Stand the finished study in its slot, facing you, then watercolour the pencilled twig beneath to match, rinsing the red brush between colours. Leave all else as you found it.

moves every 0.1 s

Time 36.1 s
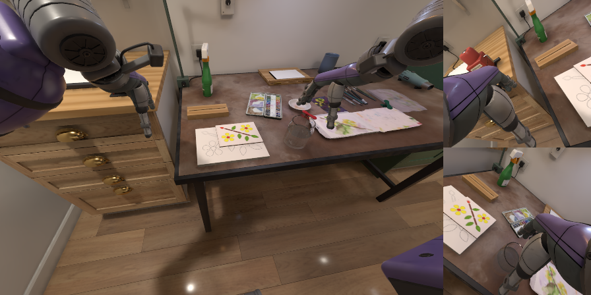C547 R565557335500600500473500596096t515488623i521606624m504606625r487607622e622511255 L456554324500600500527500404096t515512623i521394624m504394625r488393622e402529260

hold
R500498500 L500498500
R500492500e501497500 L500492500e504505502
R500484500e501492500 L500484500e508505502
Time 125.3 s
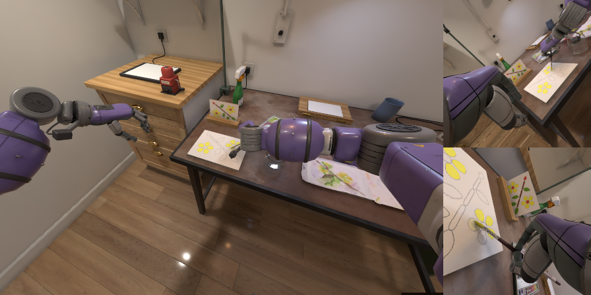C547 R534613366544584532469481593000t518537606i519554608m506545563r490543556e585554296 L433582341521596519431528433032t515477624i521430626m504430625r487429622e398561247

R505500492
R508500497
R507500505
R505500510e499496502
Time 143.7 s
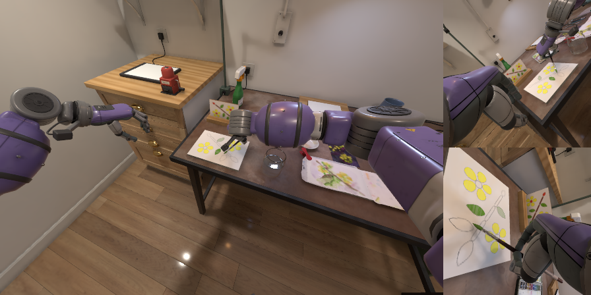C547 R523609364547586520455504589000t518537606i519554608m506545563r490543556e578548302 L433582341521596519431528433032t515477624i521430626m504430625r487429622e398561247

R497494513
R495495525
R494497535500501499500
R492499540e471496510
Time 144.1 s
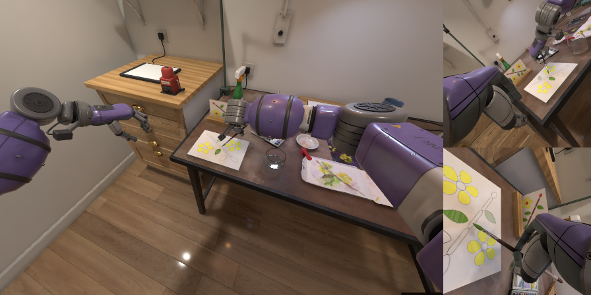C547 R520608375548586519456505589000t518537606i519554608m506545563r490543556e572547304 L433582341520596519431528433032t515477624i521430626m504430625r487429622e398561247

R493500538500500500500
R495503529
R497506519
R498509509
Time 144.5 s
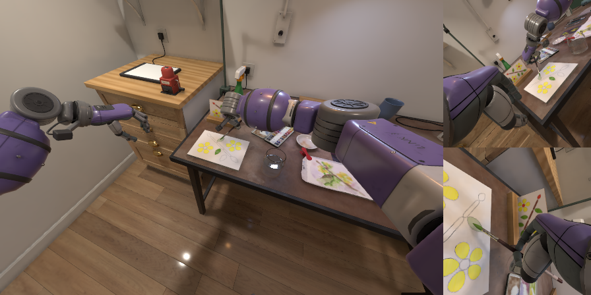C547 R519609386548586519456505589000t518537606i519554608m506545563r490543556e562547307 L433582341520596519431528433032t515477624i521430626m504430625r487429622e398561247

R500509503
R501509501
R504507501
R509504504
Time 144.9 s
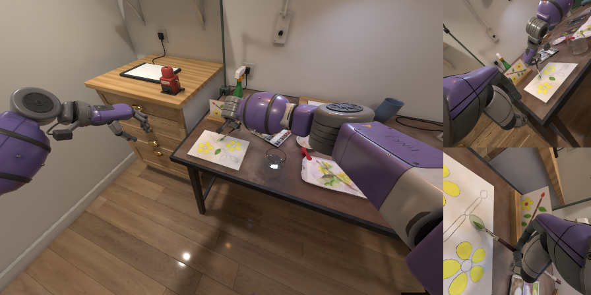C547 R520613386547586519455505589000t518537606i519554608m506545563r490543556e561549307 L433582341521596519431528433032t515477624i521430626m504430625r487429622e398561247

R513501507
R509500511
R501500512
R492500507
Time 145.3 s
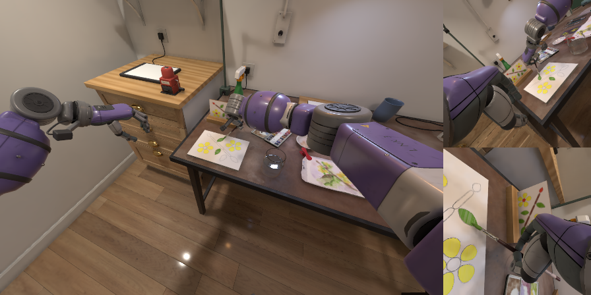C547 R522613391547586519455505589000t518537606i519554608m506545563r490543556e560549307 L433582341521596519431528433032t515477624i521430626m504430625r487429622e398561247

R488500499
R488500492
R492500488
R500500491
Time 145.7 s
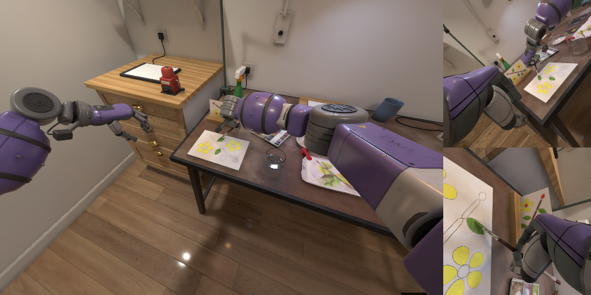C547 R518613387547586519455505589000t518537606i519554608m506545563r490543556e559550307 L433582341521596519431528433032t515477624i521430626m504430625r487429622e398561247

R507499496
R506495497
R502490493
R502489482e517491499
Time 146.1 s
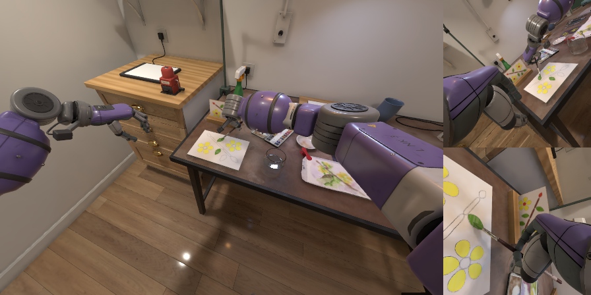C547 R520610385547586519455505589000t518537606i519554608m506545563r490543556e563549306 L433582341521596519431528433032t515477624i521430626m504430625r487429622e398561247

R504491472
R507495466
R508500465
R508504465
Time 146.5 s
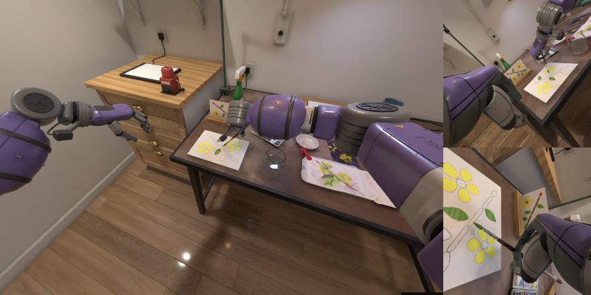C547 R522609371547586520455504589000t518537606i519554608m506545563r490543556e573547304 L433582341521596519431528433032t515477624i521430626m504430625r487429622e398561247

R507506467
R505504476
R502502488
R500500496t500511494
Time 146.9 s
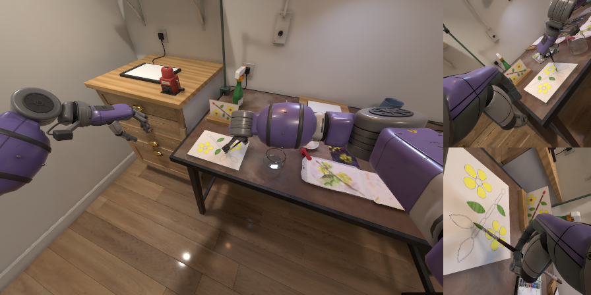C547 R524610363547586519455504589000t518537606i519554608m506545563r490543556e579548301 L433582341521596519431528433032t515477624i521430626m504430625r487429622e398561247

hold
hold
hold
R500504501
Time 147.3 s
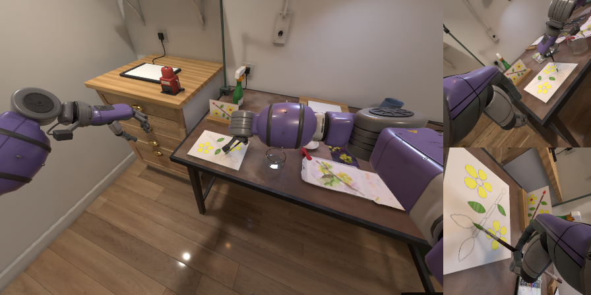C547 R524610362547586519455505589000t518537606i519554608m506545563r490543556e579548301 L433582341521596519431528433032t515477624i521430626m504430625r487429622e398561247

R501508501e499500501
R502509501
R501505501
R496503499
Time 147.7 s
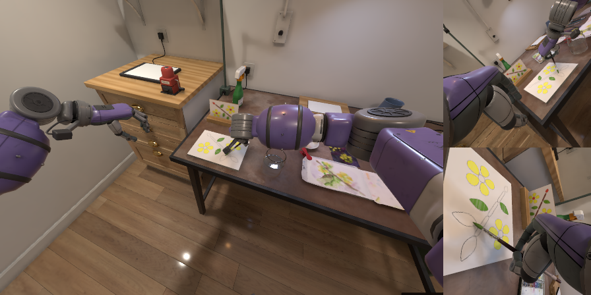C547 R525612363547586519455505589000t518537606i519554608m506545563r490543556e579548301 L433582341521596519431528433032t515477624i521430626m504430625r487429622e398561247

R491501497
R490500491
R493500486
R499501487
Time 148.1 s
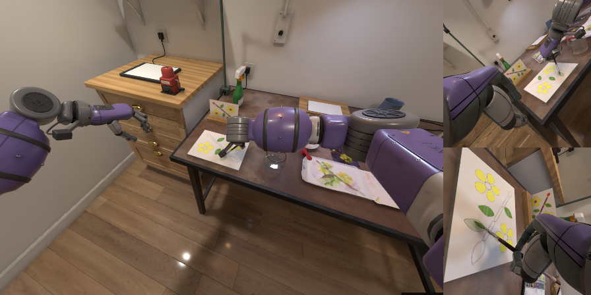C547 R521613359547586519455505589000t518537606i519554608m506545563r490543556e578549302 L433582341521596519431528433032t515477624i521430626m504430625r487429622e398561247

R505501492
R509500501
R510500508
R505500512
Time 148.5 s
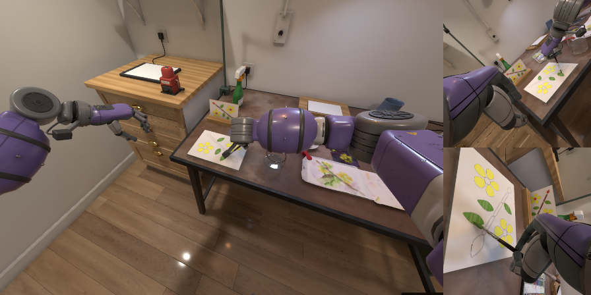C547 R524613359547586519455505589000t518537606i519554608m506545563r490543556e580549301 L433582341521596519431528433032t515477624i521430626m504430625r487429622e398561247

R499499511
R497494506
R502491500
R514492496
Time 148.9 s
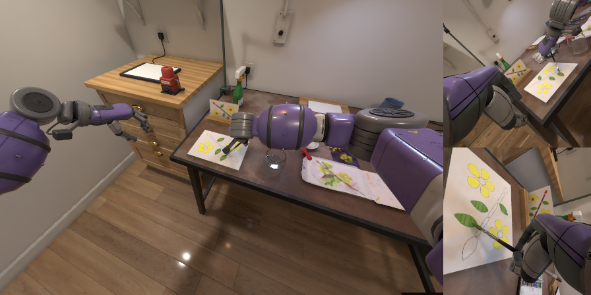C547 R525610361547586519455505589000t518537606i519554608m506545563r490543556e580549301 L433582341521596519431528433032t515477624i521430626m504430625r487429622e398561247

R523498495e521492492
R521505496
R513509497
R508508493
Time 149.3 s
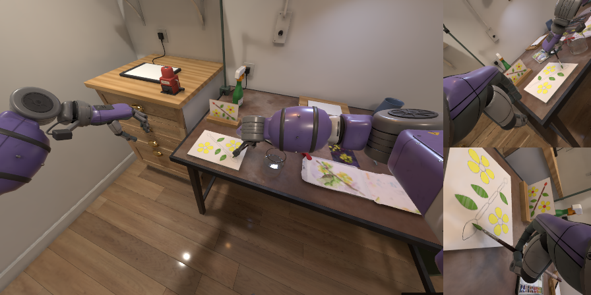C547 R532612359547586519455505589000t518537606i519554608m506545563r490543556e586547298 L433582341521596519431528433032t515477624i521430626m504430625r487429622e398561247

R507503489
R509500487
R511500490
R509500499
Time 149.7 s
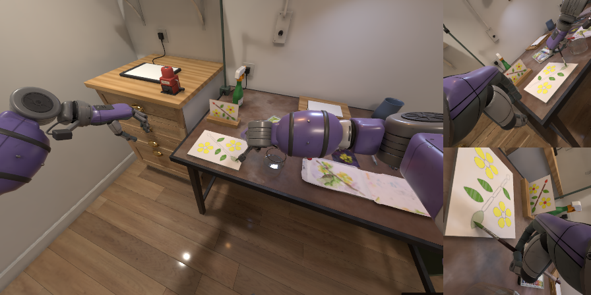C547 R536613355547586519455505589000t518537606i519554608m506545563r490543556e590547296 L433582341521596519431528433032t515477624i521430626m504430625r487429622e398561247

R504500507
R496500513
R490500515
R491500508
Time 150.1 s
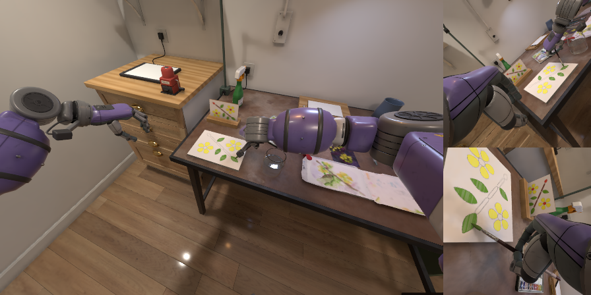C547 R534613360547586519455505589000t518537606i519554608m506545563r490543556e588547297 L433582341521596519431528433032t515477624i521430626m504430625r487429622e398561247

R494499500
R496495497
R497490498
R498485499
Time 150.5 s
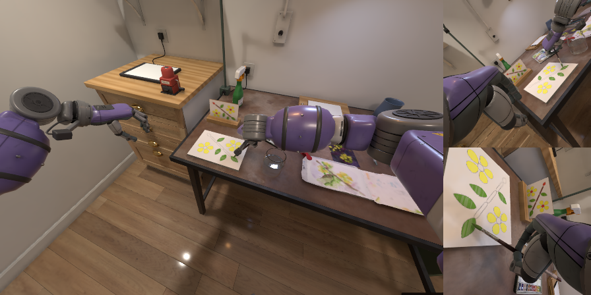C547 R533611359547586519455505589000t518537606i519554608m506545563r490543556e587547298 L433582341521596519431528433032t515477624i521430626m504430625r487429622e398561247

R500483500
R500489500
R500496500
hold
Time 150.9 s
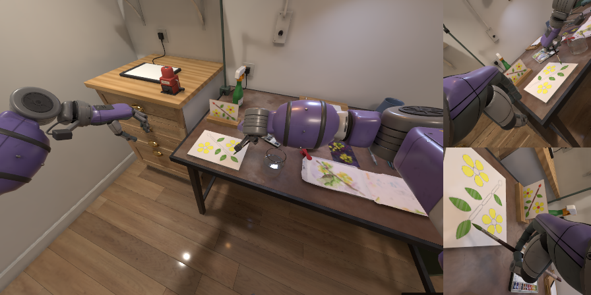C547 R533606359547586519455505589000t518537606i519554608m506545563r490543556e588545298 L433582341521596519431528433032t515477624i521430626m504430625r487429622e398561247

hold
R501487500500500499500e501491501
R503474499500499497500e502485502
R506464498499497491500e502480503
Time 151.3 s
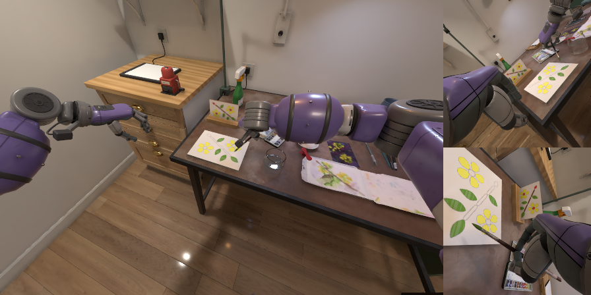C547 R534599359550584520454506589000t518537606i519554608m506545563r490543556e589542298 L433582341521596519431528433032t515477624i521430626m504430625r487429622e398561247

R511462495498496484500
R516461494497495480500
R522466491497495478500
R533473487497495480500
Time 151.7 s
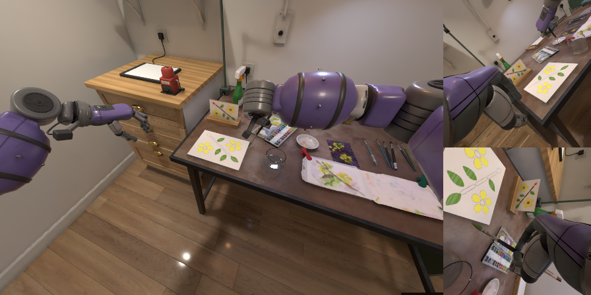C547 R542583356570568521452523585000t518537606i519554608m506545563r490543556e589535299 L433582341521596519431528433032t515477624i521430626m504430625r487429622e398561247

R541482484498496483500
R542491484498498488500
R535500486499499492500
R522513489499499495500
